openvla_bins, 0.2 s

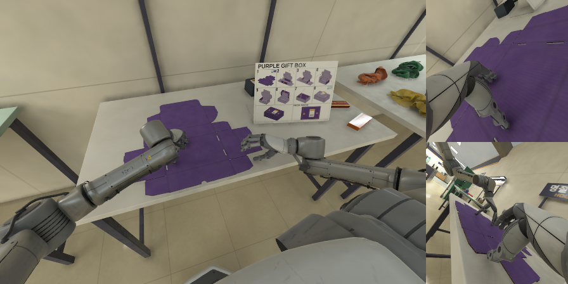R 155 50 702, -66 41 64, -72 -58 -37, 65, tips 12 10 134, 25 91 135, 6 91 135, -11 92 131. L -144 39 754, 0 68 73, -22 72 -66, 104, tips 9 10 133, 25 -112 135, 6 -112 135, -11 -113 131. Base. Head -27 46. Camera 1388, 0 -69 -72

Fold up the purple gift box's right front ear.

124 134 131 128 128 128 158 128 128 128 128 128 128 128 128 128 128 128 128 128 134 133 128 128 128 255 128 128 128 128 128 128 128 128 128 128 128 128 128 128 128 128 128
